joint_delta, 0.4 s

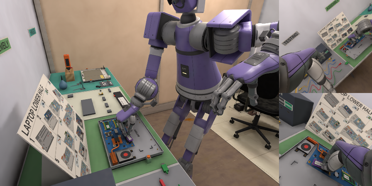R joints 34 1 -45 107 -20 -94 57, 435 20 44, 2 6 -100, 96 -27 1, 0, tips 14 37 125, 17 52 126, 6 44 63, -10 42 56. L joints 86 116 -58 127 113 -55 -14, 324 381 317, 0 0 -100, -90 44 0, 96, tips 15 12 123, 21 -106 124, 4 -106 125, -13 -107 122. Torso joints 476. Base. Camera 750 538 528, -54 -72 -43, -80 60 -1

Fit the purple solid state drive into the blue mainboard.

R493489510495483492526500t502513496i501487495m500500500r500500500
